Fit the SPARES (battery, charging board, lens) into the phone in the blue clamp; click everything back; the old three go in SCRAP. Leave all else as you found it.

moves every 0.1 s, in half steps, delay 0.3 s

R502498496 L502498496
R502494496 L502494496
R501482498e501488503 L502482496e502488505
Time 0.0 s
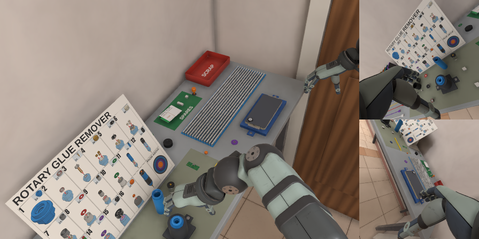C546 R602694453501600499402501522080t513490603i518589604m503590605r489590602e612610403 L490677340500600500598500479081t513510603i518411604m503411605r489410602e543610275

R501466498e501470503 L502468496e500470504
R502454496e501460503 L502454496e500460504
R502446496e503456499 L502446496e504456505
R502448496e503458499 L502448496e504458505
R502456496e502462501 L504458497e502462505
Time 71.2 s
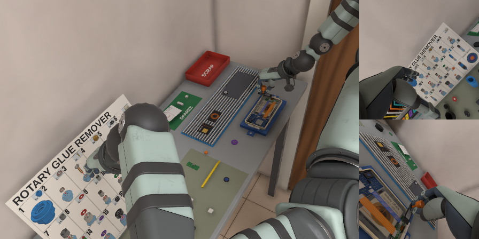C546 R557708474493599508416490553000t512534604i520548606m505541604r492536547e627607465 L454644342500600500585500447081t513510603i518411604m503411605r489410602e495592266

R399502500500498502500t502507498i499494498m499498499
R409508501t502508497r500500499
R425514501
R445522500t501506498m500499500r500501499
R464528499t501504499i499495498m501500500
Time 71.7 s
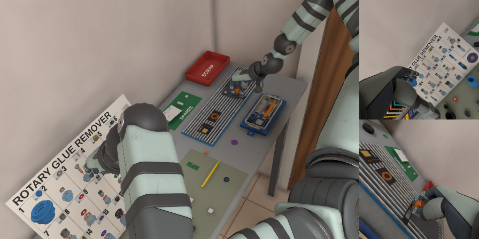C546 R532710475494600508416491553000t513534604i520548606m505542604r492536548e601607468 L453644342500600500585500447081t513510603i518411604m503411605r489410602e495592267

R482524501
R494520501r500499501
R500514500t501506498
R502510498t501508497i499495498m499498499
R504508501t502508497r500501499
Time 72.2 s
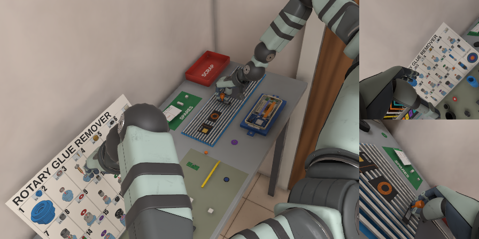C546 R520717476494600508416491553000t513534604i520548605m505542604r492536547e585612466 L454644342500600500585500447081t513510603i518411604m503411605r489410602e495592266

R504508501i499494498
hold
Rt502509497i498493498m500497499
Rt502510496i498492497m500496498
Rt502511496
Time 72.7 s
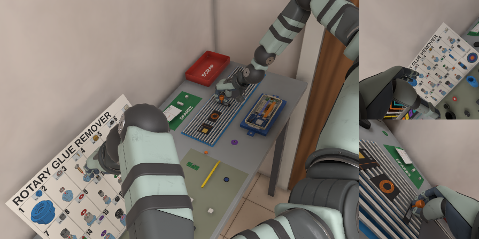C546 R520719476493599508416490553000t513535604i521548605m505542604r492536547e584614466 L454644342500600500585500447081t513510603i518411604m503411605r489410602e495592266

Ri498492497
hold
R504508499500500500500
R507510497506500511500
R511512495515500522500
R515512496518500527500
R515514496520500529500e501556504
R514514498520500531500t503509497m500495497e492568499
R514514498520500529500t502511496m500495498e479574491
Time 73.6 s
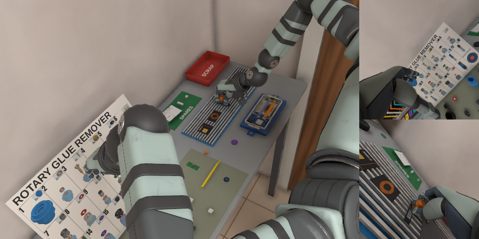C546 R520719475484598513417479552000t512535603i521548605m505541604r492536547e585617467 L454644342500600500585500447081t513510603i518411604m503411605r489410602e495592266

R512512500514500518500
R510510499507500507500
R508504501
R506496501500500498500
R502488502494500489500
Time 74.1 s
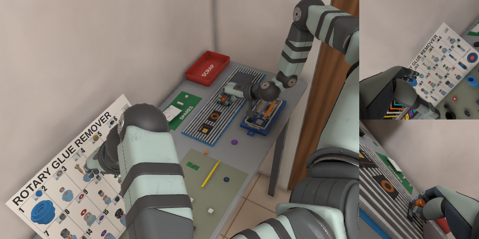C546 R521719475460587528426451547000t513537603i521550606m505542604r492536547e583630467 L454644342500600500585500447081t513510603i518411604m503411605r489410602e494592266

R495480503485500478500t500509496i498492497m499497498
R494476501480500473500t501511496i498492498
R496476499480500471500t501512495
R496480501480498469500
R495484503481500467500
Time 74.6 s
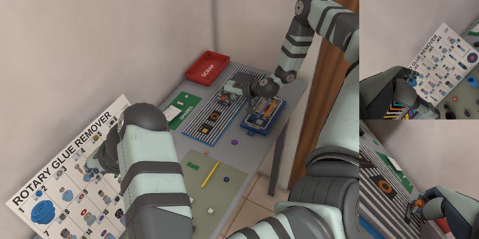C546 R521717476467591524423459549000t513536604i521549605m505542604r492536547e586623468 L454644342500600500585500447081t513510603i518411604m503411605r489410602e494592266

R499490504487502476500
hold
Rt501508497i498494498m501499500
hold
hold
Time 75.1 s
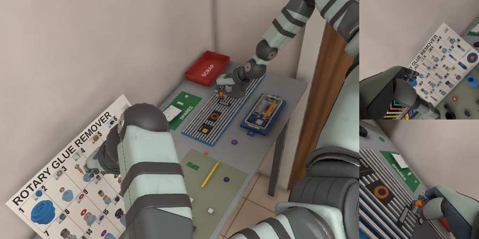C546 R520713476492599508416489553000t512536604i521549606m504541604r492536547e586610467 L454644342500600500585500447081t513510603i518411604m503411605r489410602e495592266

hold
R503488492500494500500
R508478485500486500500
R517478468500484500500
R524484447500486500500
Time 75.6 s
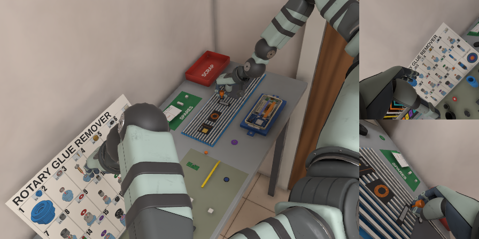C546 R520713476493599508416490553000t512535604i521549606m505542604r492536547e586609466 L454644342500600500585500447081t513510603i518411604m503411605r489410602e495592266

R530492430500486500500
R536498418500486500500
R537500414500486500500
R537500412498486500500
R539500415498486500500e512518504
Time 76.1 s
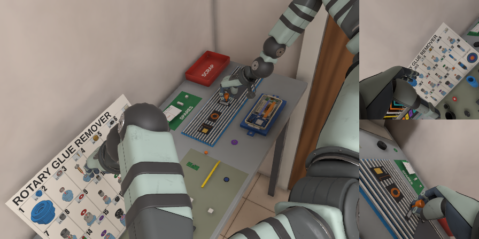C546 R525709465492599507410490542000t512535604i521549606m505542604r492536547e591606467 L454644342500600500585500447081t513510603i518411604m503411605r489410602e495592266

R539502415500486500500
R539508415500486500500
R536514418500486500500
R532524430500486500500
R528532443500486500500
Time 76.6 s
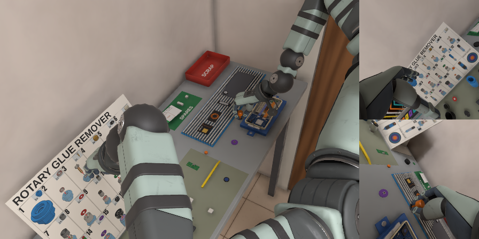C546 R535709441491599505405490529000t512535604i521549606m505542604r492536547e594609468 L454644342500600500585500447081t513510603i518411604m503411605r489410602e495593266

R520536462500484502500e510572503
R511536477500486502500e506552499
R508530489500492500500
R503520494500496500500
R500514498
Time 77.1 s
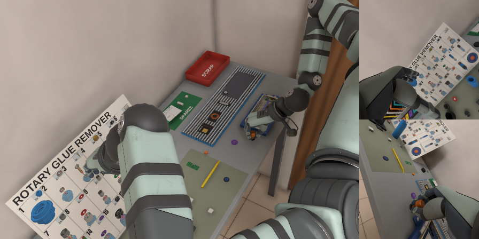C546 R542715424490599503402490516000t512535604i521549606m505542604r492536547e595627469 L454644342500600500585500447081t513510603i518411604m503411605r489410602e495592266

R502512498
R502508500
R504508501
Rt502511496m499498499
Rt502512495
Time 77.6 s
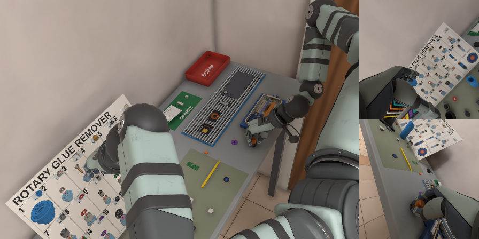C546 R543721422490599503401490513000t512535604i521548606m505542604r492536547e594632469 L454644342500600500585500447081t513510603i518411604m503411605r489410602e495593266

Rt502513495i498493498m500497499
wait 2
R502504498t501506498i499496499m500499500
R502498498t499500500i500499500
R502496498i500501500m500501500
Rt500501500i500499500m499500500
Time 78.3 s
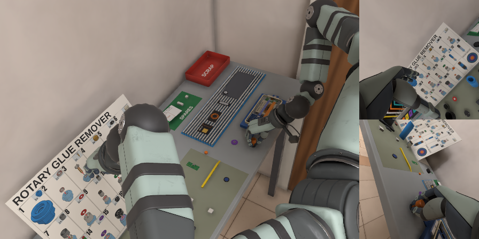C546 R543721422490599503401489513000t512536604i521549606m505542604r492536547e594632469 L454644342500600500585500447081t513510603i518411604m503411605r489410602e495593267

R502496498t500501500i500500499
Rt500500499m500501500
Rt500497499i499504499m500504499
Rt500491499i500508499m500510500r500499503
Rt500486500i499511500m500514501r500498505
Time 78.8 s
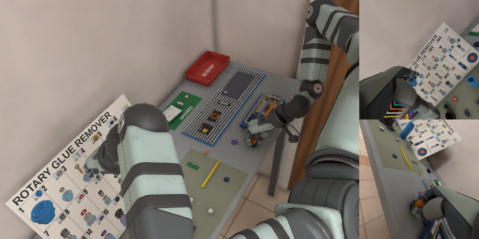C546 R543721422490599503401490512000t512534604i521550606m505542605r492536547e594632469 L454644342500600500585500447081t513510603i518411604m503411605r489410602e495593266

R502498498t500490501i499506500r500498506
Ri499501501r500499505
Ri500498500
Ri500498500r500500502
hold
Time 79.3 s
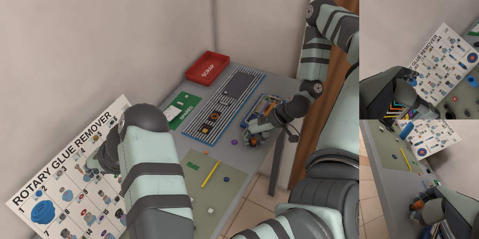C546 R543720422490599503401490512019t512524604i520559605m505553605r492535550e594632469 L454644342500600500585500447081t513510603i518411604m503411605r489410602e495593266

R502498498
R502496498
R502488498
R502480498
R504468499
R502456500
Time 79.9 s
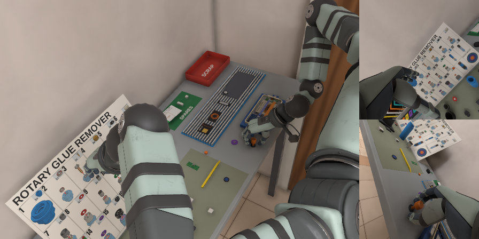C546 R542720422490599503401490512023t512521604i520557605m505557605r492534555e594631469 L454644342500600500585500447081t513510603i518411604m503411605r489410602e495593266

R502446498
R500454498e494442497
R500476498e485464494
Re488486498
hold
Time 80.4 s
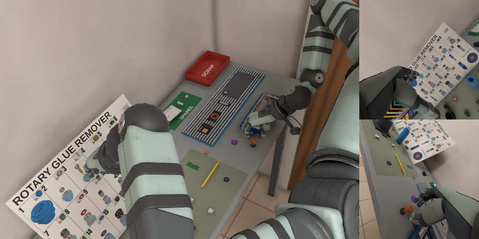C546 R543710422490599503401490512023t512521604i520557605m505557605r492534555e596622470 L454644342500600500585500447081t513510603i518411604m503411605r489410602e495593266

hold
hold
hold
Rt500499500i500501500m501499500
Rt500493502i499509502m500492495
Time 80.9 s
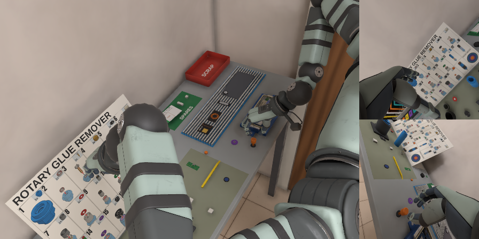C546 R542707422490599503401490512023t512521604i520557605m505557605r492534555e595617469 L454644342500600500585500447081t513510603i518411604m503411605r489410602e495592266

Rt500481502i496521502m499482481
Rt500473499i496527499m499481468
Rt501475497i497522497m499489467
Rm500495478
Ri498507498m501499488
Ri497503498m501499494
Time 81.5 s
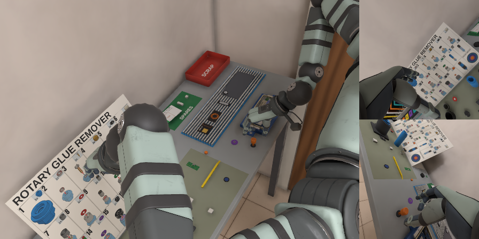C546 R542707422490599503401490512041t512505607i518576608m504541588r492534555e595617469 L454644342500600500585500447081t513510603i518411604m503411605r489410602e495592266

Ri497502499
R499502506t500503501i498496501
R491504519500500502500t500507501i499492501e486478498
R499506534498506500500t500509499i500489496e501476496
R520508545496518497500t500510494i500489491e524482501
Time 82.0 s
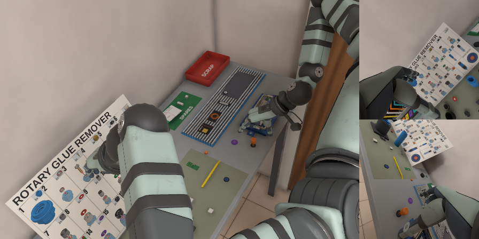C546 R542707422490599503401490512060t513489603i514589604m505536563r492534555e595617469 L454644342500600500585500447081t513510603i518411604m503411605r489410602e495592266

R540510558497526495500t500511489i500490488e548488503
R554512572497528495500t500511488i500491490
R558514575497530493500t500511491i501491494
R547512565497530493500t500510495i501490498
R534512547497528493500t501510498i501490500
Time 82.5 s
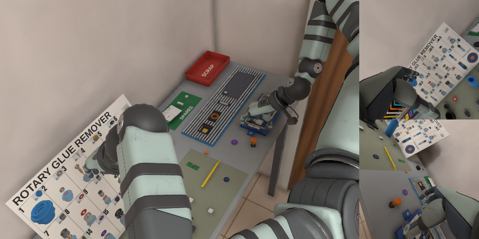C546 R545709433492600502403492524039t513503599i513573597m505536562r492534555e600613469 L453644342500600500585500447081t513510603i518411604m503411605r489410602e495592266

R522514531497528493500t501510499i501489500
R514512518499522496500t501509500
R507508509i501495500
R506506503500502500500t500505500i500496500
R504502499t500501500i500499500
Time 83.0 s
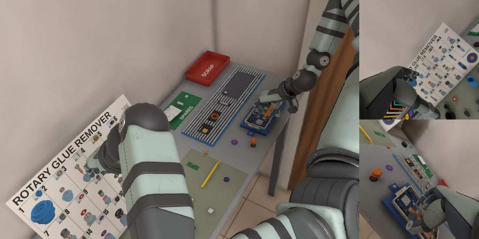C546 R556713448499600500413499550016t514518590i514558592m505536562r492534555e609609469 L454644342500600500585500447081t513510603i518411604m503411605r489410602e495592266

Rt500498499i501496499m500501499
Rt500497500i500499500m500501500
Rt500501500
Rt500501500i500499500
Rt501504498i501496498m500500499r500500499
